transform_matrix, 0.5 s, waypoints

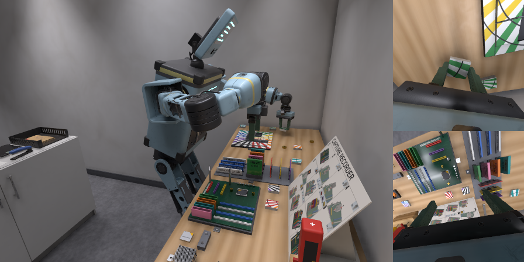R 396 -182 277, -1 0 -100, 0 100 0, 110. L 474 560 57, 0 1 -100, -92 39 0, 46. Base. Camera 547 -1048 602, -41 85 -34, 91 41 -6
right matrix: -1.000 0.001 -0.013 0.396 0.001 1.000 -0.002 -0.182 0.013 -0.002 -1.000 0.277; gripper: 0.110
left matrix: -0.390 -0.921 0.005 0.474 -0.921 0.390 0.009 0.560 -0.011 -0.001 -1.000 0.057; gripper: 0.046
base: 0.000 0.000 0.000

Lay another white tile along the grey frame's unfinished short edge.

right matrix: -1.000 0.001 -0.012 0.396 0.001 1.000 -0.003 -0.182 0.012 -0.003 -1.000 0.278
left matrix: -0.912 -0.410 0.003 0.360 -0.410 0.912 -0.001 0.523 -0.003 -0.002 -1.000 0.056; gripper: 0.037
